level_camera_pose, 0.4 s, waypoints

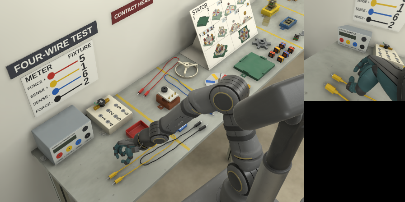R -122 1082 728, -33 85 -40, -67 9 74, 8, tips 14 25 91, 15 54 92, 5 36 62. Base. Camera 1130, 0 72 69, 100 1 0
R469770432467585460433509574008t500500500i500500500m500500500 B500500500

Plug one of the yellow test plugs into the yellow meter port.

R465783426471586457429510569008m501500500
